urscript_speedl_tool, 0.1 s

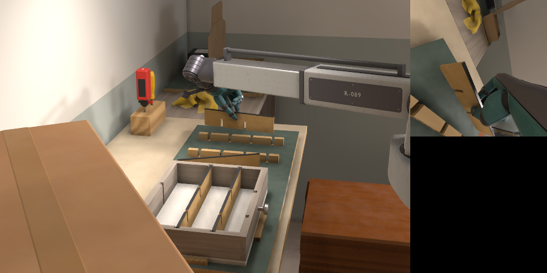R 93 652 1934, 52 83 -20, 32 3 95, 1, tips 15 38 123, 22 55 121, 5 54 121, -9 31 78, -18 32 71. Base. Camera 745, 0 35 94, 100 1 0

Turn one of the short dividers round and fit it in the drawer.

speedl(in_tool([-0.098, -0.001, -0.146, 0.00, 0.00, 0.00]), a=5)
rq_move(254)
set_thumb([0.000, 0.000, 0.000])
set_index([0.000, 0.000, 0.000])
set_middle([0.000, 0.000, 0.000])
set_ring([0.000, 0.000, 0.000])
set_little([0.000, 0.000, 0.000])
set_base([0.000, 0.000, 0.00])
